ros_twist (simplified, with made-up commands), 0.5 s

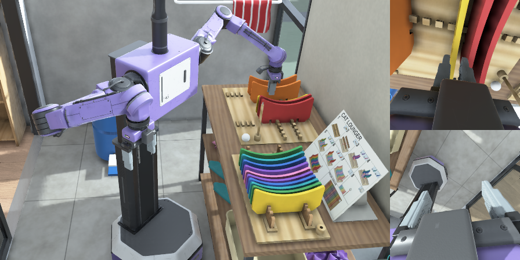R 329 -430 419, 0 0 -100, 0 -100 0, 94. L 283 619 163, 0 0 -100, 68 -73 0, 20. Base. Camera 1027 -1140 1244, -46 67 -59, 81 59 4

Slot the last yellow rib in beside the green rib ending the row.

right_twist: {linear: {x: 0.000, y: 0.000, z: 0.000}, angular: {x: 0.00, y: 0.00, z: 0.00}}
right_gripper: {position: 0.094}
left_twist: {linear: {x: 0.081, y: 0.075, z: -0.111}, angular: {x: 0.00, y: 0.00, z: 0.00}}
left_gripper: {position: 0.020}
cmd_vel: {linear: {x: 0.000, y: 0.000}, angular: {z: 0.000}}
